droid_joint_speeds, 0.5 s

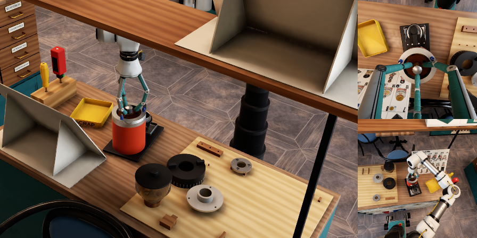R joints 85 54 -80 91 -93 96 152, 541 -256 1016, 0 0 -100, 42 91 0, 34, tips 0 -24 200, 21 12 199, -20 11 200. Torso joints 406. Base. Camera 1653 625 1991, -70 -42 -58, -55 83 6

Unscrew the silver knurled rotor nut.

[0.00, 0.00, 0.00, 0.00, 0.00, 0.00, -0.24, 0.88, 0.000, 0.015, -0.002, -0.009, -0.006, 0.000, 0.012, -0.007, -0.002, 0.000, 0.000, 0.000, 0.000]
